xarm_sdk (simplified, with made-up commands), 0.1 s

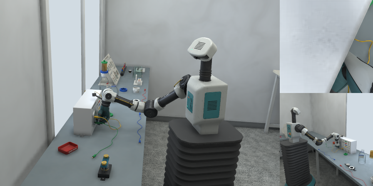R 576 -400 56, 44 63 -63, -23 -60 -76, 10, tips 18 29 107, 18 64 108, 6 44 72, -10 41 62, -22 40 56. Base. Camera 683 1399 896, -20 -93 -32, -98 20 5
arm.set_servo_cartesian([576.4, -400.1, 56.0, -129.6, -6.9, -29.3])
arm.set_gripper_position(85)
arm.move_thumb(17.9, 29.3, 106.7)
arm.move_index(17.6, 64.3, 108.0)
arm.move_middle(6.0, 43.5, 71.8)
arm.move_ring(-9.8, 40.8, 62.2)
arm.move_little(-22.0, 40.1, 56.4)
base.move(0.0, 0.0, 0.0)

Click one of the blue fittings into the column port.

arm.set_servo_cartesian([564.9, -404.8, 63.9, -129.6, -6.9, -29.3])
arm.set_gripper_position(81)
arm.move_thumb(17.8, 29.9, 106.7)
arm.move_index(17.5, 63.6, 107.9)
arm.move_middle(5.8, 43.8, 73.9)
arm.move_ring(-9.8, 40.7, 63.7)
arm.move_little(-21.7, 39.7, 58.0)
